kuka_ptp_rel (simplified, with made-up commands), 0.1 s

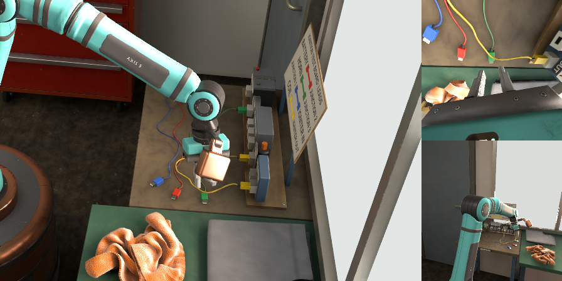R joints 15 12 100 -15 59 64, 755 -235 70, 9 -26 -96, 95 31 1, 30. Camera 672 -1550 1312, 5 77 -64, 99 2 10

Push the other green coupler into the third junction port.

PTP_REL {A1 -0.07, A2 0.50, A3 -0.07, A4 -0.29, A5 0.43, A6 3.38}
